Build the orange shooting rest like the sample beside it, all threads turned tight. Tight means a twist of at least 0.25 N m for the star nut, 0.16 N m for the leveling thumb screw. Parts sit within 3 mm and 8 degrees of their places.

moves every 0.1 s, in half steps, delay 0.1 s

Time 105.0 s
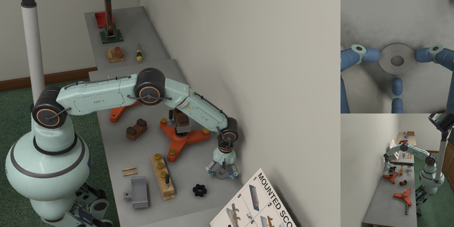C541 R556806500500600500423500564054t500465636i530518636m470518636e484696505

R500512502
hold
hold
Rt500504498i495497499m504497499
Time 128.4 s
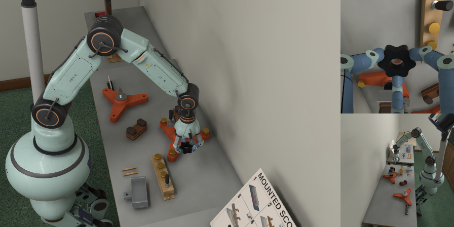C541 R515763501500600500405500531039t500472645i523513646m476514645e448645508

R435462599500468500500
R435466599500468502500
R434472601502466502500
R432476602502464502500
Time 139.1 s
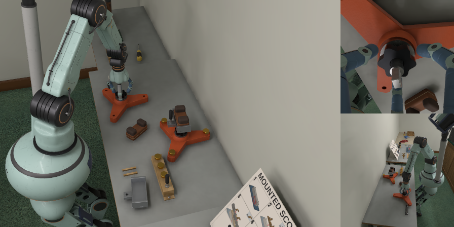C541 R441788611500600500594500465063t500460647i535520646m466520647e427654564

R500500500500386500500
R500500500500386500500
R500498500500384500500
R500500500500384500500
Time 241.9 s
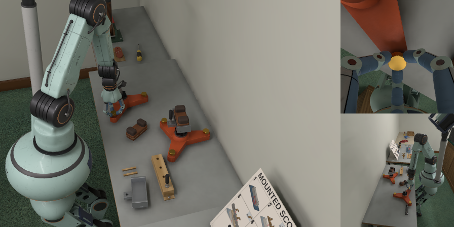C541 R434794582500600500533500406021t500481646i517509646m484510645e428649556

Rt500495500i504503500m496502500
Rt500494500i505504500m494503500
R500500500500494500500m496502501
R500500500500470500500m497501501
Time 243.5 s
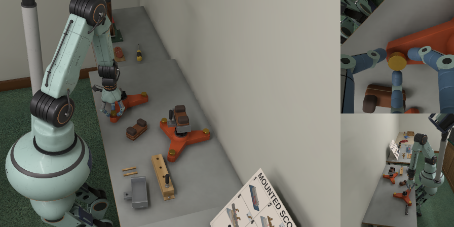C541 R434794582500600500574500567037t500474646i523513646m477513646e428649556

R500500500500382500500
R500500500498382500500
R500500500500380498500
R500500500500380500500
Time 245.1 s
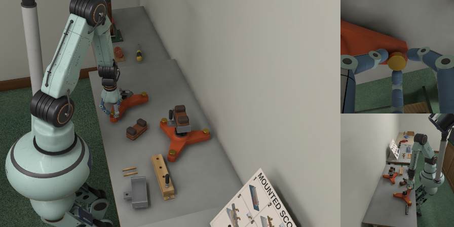C541 R434795582500600500452500412032t500476646i521512646m479512646e428649556

Ri498499501m502499501
Rt500503499i496497499m504498499
Rt500512494i484490491m516491490
R500502500500506500500t500520489i475485482m526485482
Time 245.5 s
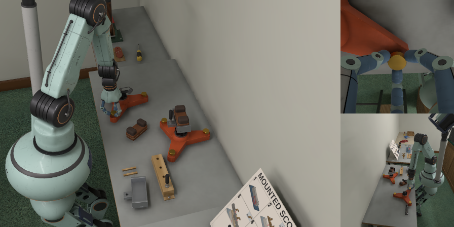C541 R434794582500600500470500405024t500480646i518510646m483510646e428649556

R500500500500530500500t500520489i475485482m526486482
R500500500500560500500i476486483m525486483
R500500500500588500500m524486483
R500500500500608500500
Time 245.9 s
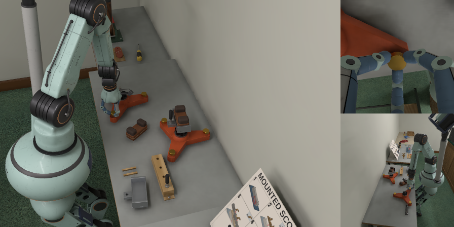C541 R434795582500600500449500414021t500481645i516509644m485509644e428649556

R500500500500616502500
R500500500500620502500
R500500500500618500500
R500500498500618500500
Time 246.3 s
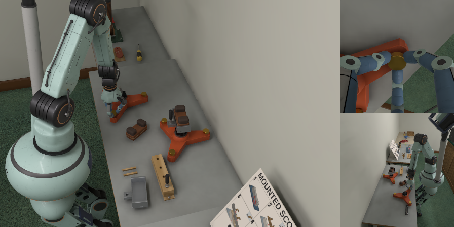C541 R434795582500600500402500480020t500481645i516509644m485509644e428649556

R500500498500620502500
R500500498500620502500
R500500498500618500500
R498500500500618500500
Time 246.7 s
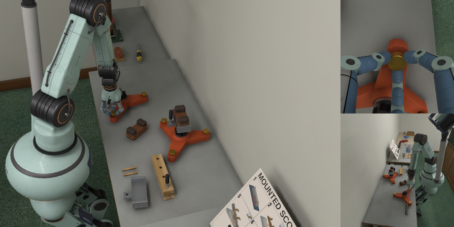C541 R434795582500600500422500563020t500481645i516509644m485509644e428649556

R498500500500618502500
R500500498500620502500
R498500498500620500500
R498500500500618500500
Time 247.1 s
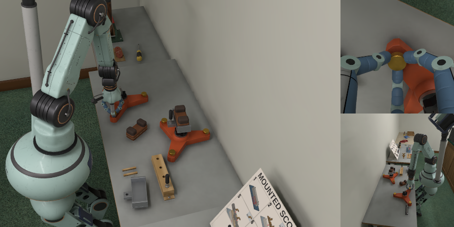C541 R435795582500600500499500600020t500481645i516509644m485509644e428650557

R498500500500618500500
R498498500502618500500
R498500500502620500500
R498500500500620502500
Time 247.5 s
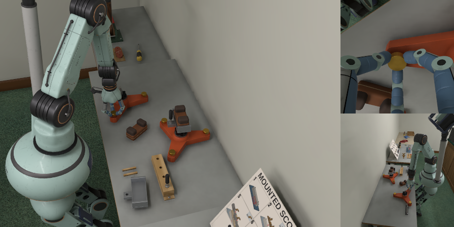C541 R434795582500600500576500565020t500482645i516509644m485509644e428649557

R498498500500618502500
R500500500500620500500t500518490m523484483
R500500500500620500500
R498498500502618500500
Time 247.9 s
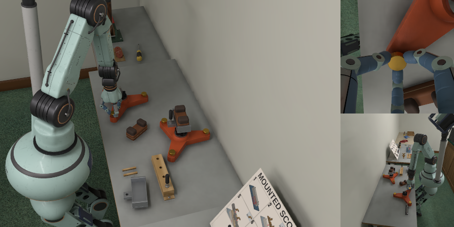C541 R434795582500600500598500481020t500481644i516509644m485509644e428650557

R498500500500618500500
R500500500500614500500t500514493i481489488m518488488
R500498502500600500500t500505498i493496497m507496497
R500498502500578500500t500499500i501501500m499501500
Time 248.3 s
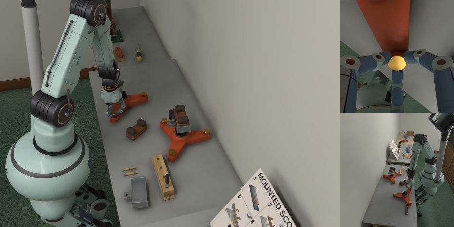C541 R434795582500600500549500413021t500481645i516509644m485509644e428650557

R500500500500544500500t500497500i502502500m497501500
R500500500i502501500m497501500
Ri501501500
R500500500500494500500
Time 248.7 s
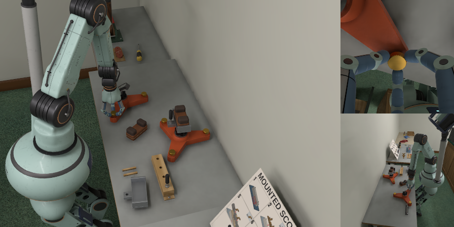C541 R434795582500600500514500401027t500478645i519510645m482511645e428649557

R500500500500470500500t500498501i502501501m498501501
R500500500500442500500t500497501i503502501m497502501
R500500500500412500500t500496501i503502501m496502501
R500500500500392500500t500497501i503502501
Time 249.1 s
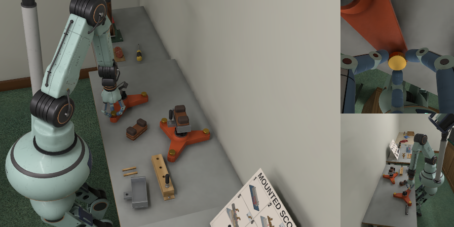C541 R434795582500600500536500407031t500476645i520512646m480512645e428649557

R500500500500384500500m498501501
R500500500500382498500
R500500500500380498500
R500500500500382500500
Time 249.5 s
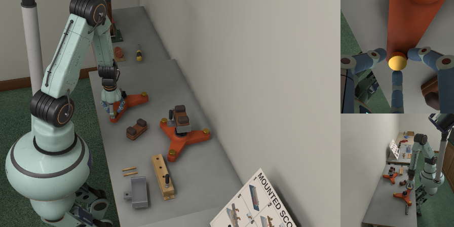C541 R434795582500600500593500464037t500473646i523513646m477513646e428649557

R500500500500382500500
R500500500500382500500
R500500500500382500500
R500500500500382500500
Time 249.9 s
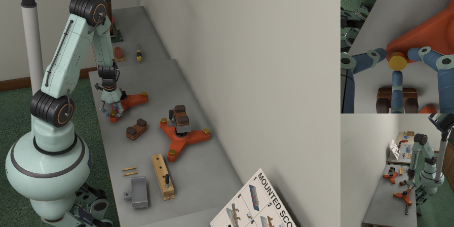C541 R434795582500600500587500550037t500473646i523513646m477513647e428649556

R500500500500382500500
R500500500500382500500
R500500500500382498500
R500500500500380498500
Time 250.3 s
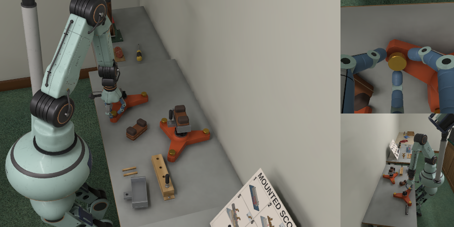C541 R434795582500600500518500598037t500473646i523513646m477513647e428649556

R500500500500382500500
R500500500500382500500
R500500500500380498500
R500500500500380498500
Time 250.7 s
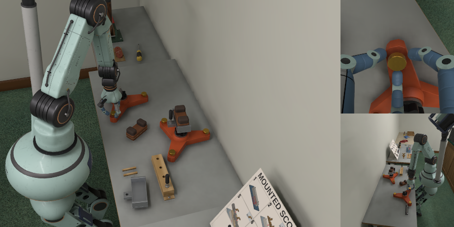C541 R434795582499600500435499576037t500473646i523513646m477513647e428649556

R500500500500382498500
R500500500500382500500
R500500500498382500500
R502500500500382498500
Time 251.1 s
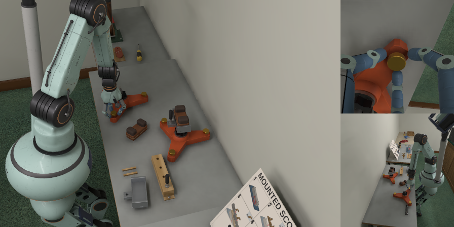C541 R434795582500600500400500498037t500473646i523513646m477513647e428649556

R500500500500382498500
R500500500500384500500t500505500i495497500m504497500
R500500500500402500500t500510500i491495500
R500500500500424500500t500505500i496498500m504497500
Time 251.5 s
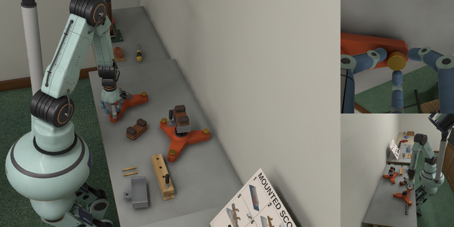C541 R434795582500600500438500422036t500474646i522513647m478513647e428650557

R500500500500456500500t500505500i495497500m505498500
Rt500499500i500499500m505498500
Rt500504498i496497498m504498498
Rt500511495i487492493m511493494
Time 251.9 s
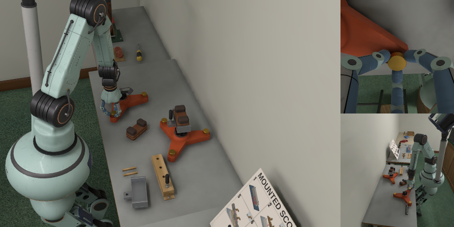C541 R434795582500600500470500405025t500479647i517511647m482510647e428650557

R500500500500504500500t500515493i483490490m515491491
R500500500500530500500
R500498500500560500500t500513494
R500498500500588500500
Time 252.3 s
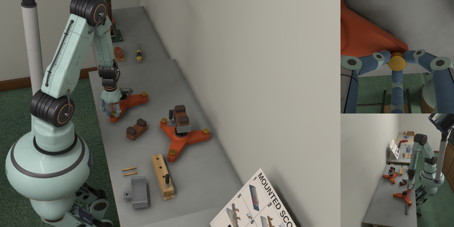C541 R434795582500600500461500408022t500481646i516510646m484510646e429650557

R500498500500608500500t500513494i484490491
R500498500500614500500t500514494i483489490m516490491
R500500500500618500500t500516492i480488488m518489489
R500498500500618500500t500518491i478487486m520487487
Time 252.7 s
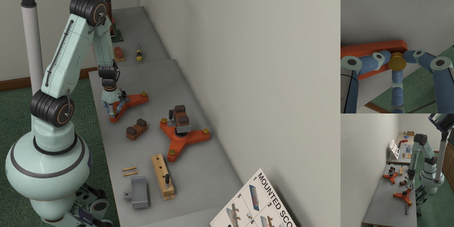C541 R434795582500600500409500459022t500481646i516510646m484510646e428650557

R500498500500620502500i477486485m521486486
R500498500500618502500t500518491
R500498500500618500500i478487486m520487487
R500498500500620500500
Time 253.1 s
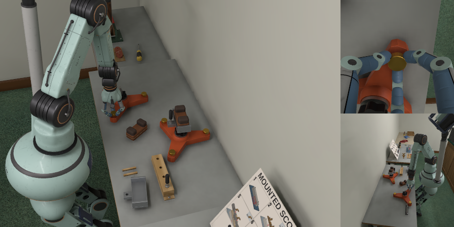C541 R434795582500600500410500544021t500481646i516510646m484510646e429650557

R500498500500620500500
R500498500500618500500
R500498500500618500500
R500498500502618500500
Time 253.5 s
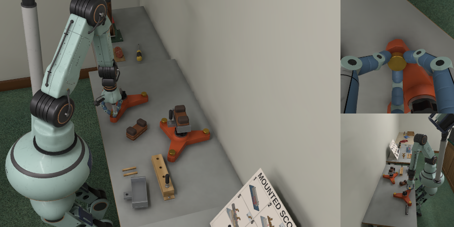C541 R434795582500600500477500597021t500481646i516510646m484510646e428650557

R500498500502618500500
R500498500500620502500
R500498500500618502500
R500498500500618500500
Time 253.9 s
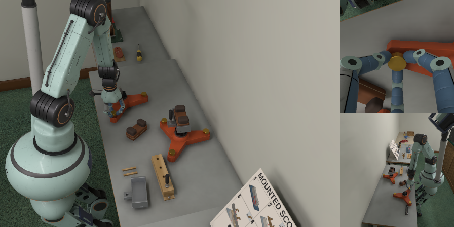C541 R434795582500600500561500579021t500481646i516510646m484510646e429650557

R498498500500618500500
R498498500500620500500
R500498498500618500500
R500498500500618500500m519486487
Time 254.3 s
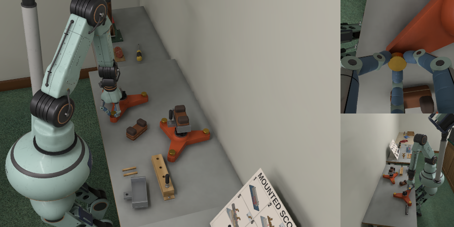C541 R434795582500600500600500503021t500482646i516510646m484510646e429650557

R500498500500618500500
R500498500500618500500
R498498500500616500500t500513494i483490490m515489491
R498498500500598500500t500505498i494496497m505496497
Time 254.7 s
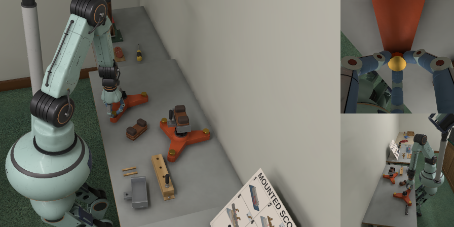C541 R434795582500600500566500425021t500482646i516510646m484509646e429650557

R500498500500576500500t500499500i501500500m499501500
R500498500500544500500t500497500i502502500m497502500
Rt500495500i504503500m496502500
R498500500500502500500t500493500i506503500m494503500
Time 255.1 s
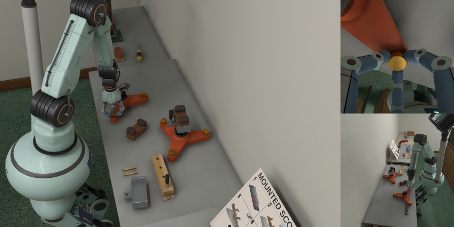C541 R434795582500600500516500401026t500479646i518511647m482511646e429650557

R500500500500496500500t500495500i505502500m495502500
R500500500500474500500
R500500500500448500500
R500500500500422500500
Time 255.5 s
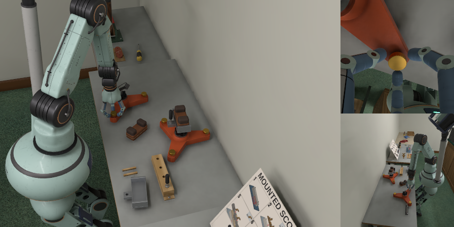C541 R434795582500600500523500403037t500473646i523513646m477513646e428650557

R500500500500404500500
R500500500500398498500
R500500500500396498500
R500500500500396500500
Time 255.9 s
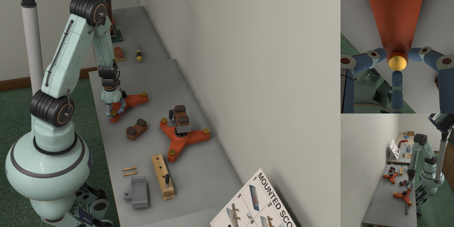C541 R434795582500600500577500437038t500473646i523514646m476514646e428650557

R500500500500396500500
R500500498500396500500
R500500500500396500500
R500500500500396500500
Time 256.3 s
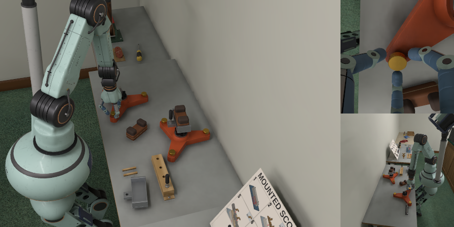C541 R434795582500600500600500509038t500473646i523514646m476514646e428650557

R500500500500398500500
R500500500500396500500
R500500500500398500500t500505500i495497500m504498500
R500500500500414500500t500503500i498499500m502499500
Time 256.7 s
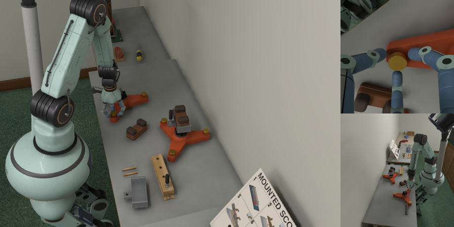C541 R434795582500600500565500576038t500473646i523514646m476514646e429650557

R500500500500432498500t500509497i488493495m511493496
R500500500500462498500t500504500i496498500m503498500
R500500500500488500500t500503501m502499501
Rt500501500i498498499m503499499
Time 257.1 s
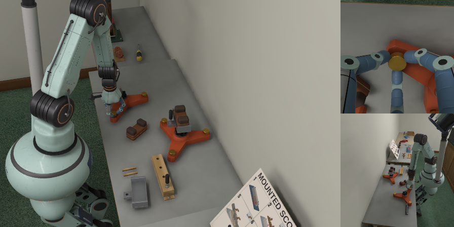C541 R434795582500600500521500598024t500480645i517510645m482510645e428650557

Rt500510495i485491492m515492492
R500502500500504500500t500519489i475485483m525486483
R500500500500524500500t500520488i474485481m526485482
R500500500500550500500t500519489i475486482m525486483
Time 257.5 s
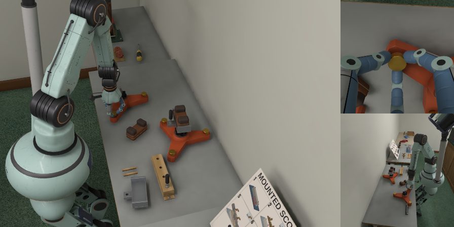C541 R434795582500600500521500598021t500482645i516509645m483510645e429650557

R500500500500574500500
R500498500500590500500
R500498500500598502500
R500500500500598502500
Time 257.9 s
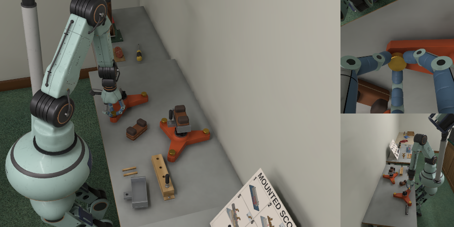C541 R434795582500600500565500576021t500482645i516509645m484510644e428650557

R500500500500584500500
R500498500500568500500
R500498500500552500500
R500500500500540500500
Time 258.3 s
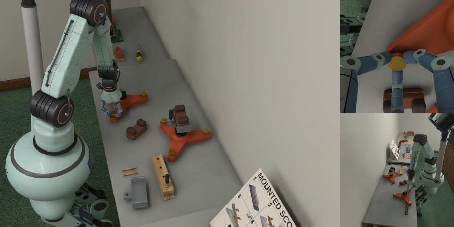C541 R434795582500600500597500523021t500482645i516509645m484510644e429650557

R500498500500536500500
R500498500500534500500
R500500500500534500500
R500498500500536500500
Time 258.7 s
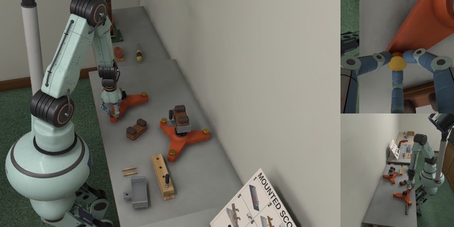C541 R434795582500600500600500495021t500482645i516508645m484510644e429650557

R500498500500536500500i473488482m523484484
R500498500500536500500
R500498500500534500500
R500498500500534500500i471491482m520482485
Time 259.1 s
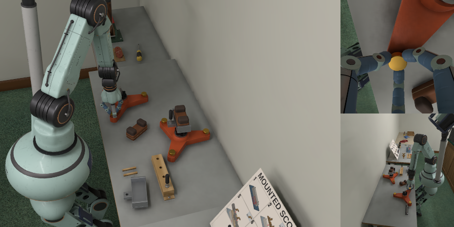C541 R434795582500600500595500469021t500482645i518506645m486511644e429650557

R500498500500526500500
R500498500500518500500i470493482m519480485
R500498500500514500500
R500498500500512500500
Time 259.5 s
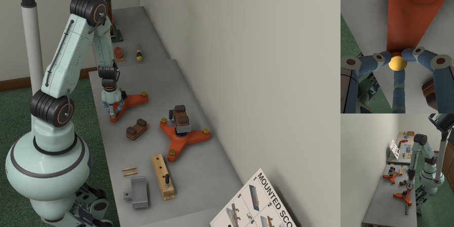C541 R434795582500600500587500451020t500482644i518506645m487512644e429650557

R500498500500512500500i469494481m518479484
R500498500500512500500
R500500500500496500500i469495481m518478484
hold
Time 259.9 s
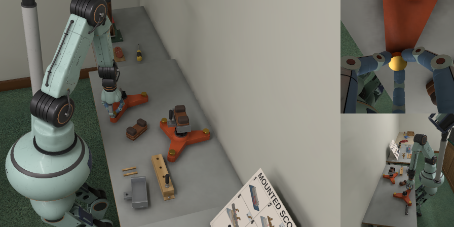C541 R434795582500600500583500444020t500482644i518506645m486512644e429650557

Rt501518490i468496481m518477484
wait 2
Rt500511495i481494491m513489492
Rt500502499i496499499m502497499
Rt500498500i501501500m499501500
Rt500496500i502502500m497501500
Ri502503500m497501500
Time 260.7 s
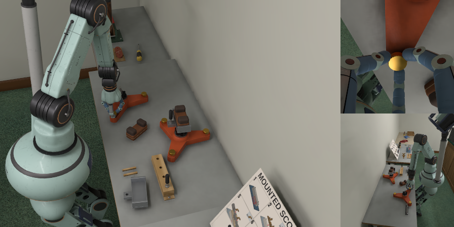C541 R434795582500600500585500448024t500480645i519507645m485513645e428650557

hold
R500498500
R500486500t500498501i502502501m497500501
R500474498t500492501i506505501m492502501
R507462495500504500500t500480502i517512501m481508502
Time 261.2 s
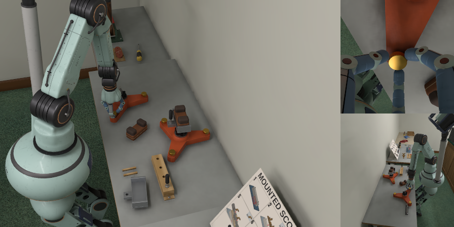C541 R434794582500600500585500447030t500477645i521509645m482514645e428649556

R517456489500510500500t500470501i526517501m472514501
R534456474500522500500t500472500i525516500m474514500
R551458460500536500500t500482500m483510500
R569462443500550500500
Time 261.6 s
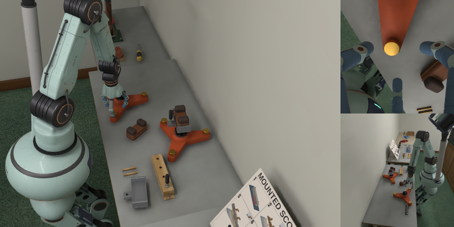C541 R438785579500600500580500440085t500449647i544525647m457525647e426643547

R578466428498562500500
R580472418498566500500
R579478412498568500500
R575482405498568500500
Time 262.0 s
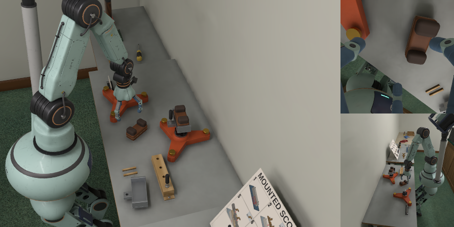C541 R454778565500600500548501412102t500441647i551530646m449530647e428638534

R568486400498568500500
R561490392498570500500
R552494388498570500500
R542496384498568498500
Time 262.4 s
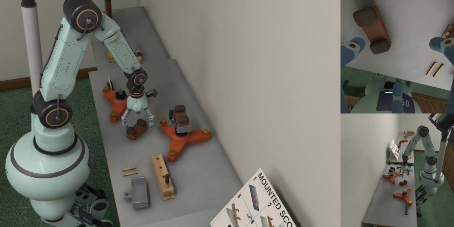C541 R468775544499600501499501400102t500441647i552530646m449530647e431637523

R532498382498568498500
R521502380498570500500
R511506380496568501500
R501508376496568501500
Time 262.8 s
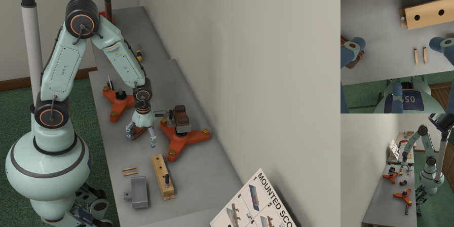C541 R475774519500600502450501413102t500441647i552530646m449530647e432636514

R492510378498568500500
R484514380498568500500
R479518383498566502500
R475522395498560502500
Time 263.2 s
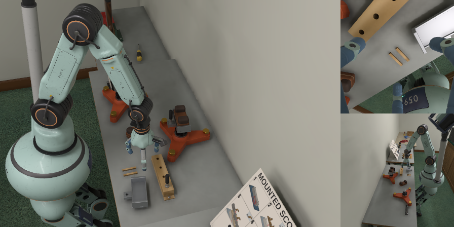C541 R474776493500600501414501449102t500441647i552530646m449530647e435637505

R473526411496548499500
R477528432496534499500
R483528452498522502500
R491530474
